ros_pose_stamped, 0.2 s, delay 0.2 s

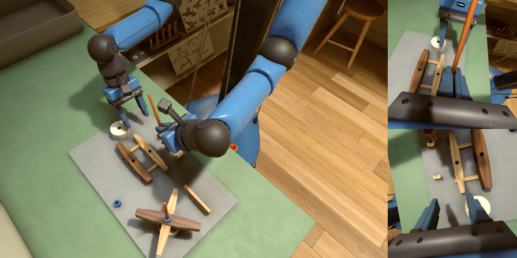R 528 -64 73, 11 41 -91, 97 -23 1, 57. L 543 60 137, -13 -72 -68, -98 18 -1, 7. Base. Camera 816 328 724, -46 -29 -84, -57 82 4
right_pose: {position: {x: 0.5282, y: -0.0644, z: 0.0726}, orientation: {x: -0.764, y: -0.607, z: -0.173, w: 0.132}}
right_gripper: {position: 0.0571}
left_pose: {position: {x: 0.5431, y: 0.0597, z: 0.1372}, orientation: {x: 0.585, y: -0.706, z: 0.257, w: 0.306}}
left_gripper: {position: 0.0070}
base: {forward: 0.0000, left: 0.0000, turn_left: 0.000}

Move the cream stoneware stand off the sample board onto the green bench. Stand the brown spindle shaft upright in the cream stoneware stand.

right_pose: {position: {x: 0.5731, y: -0.0942, z: 0.0748}, orientation: {x: -0.789, y: -0.539, z: -0.244, w: 0.166}}
right_gripper: {position: 0.0760}
left_pose: {position: {x: 0.5436, y: 0.0593, z: 0.1369}, orientation: {x: 0.585, y: -0.706, z: 0.256, w: 0.306}}
left_gripper: {position: 0.0003}
base: {forward: 0.0000, left: -0.0001, turn_left: 0.000}
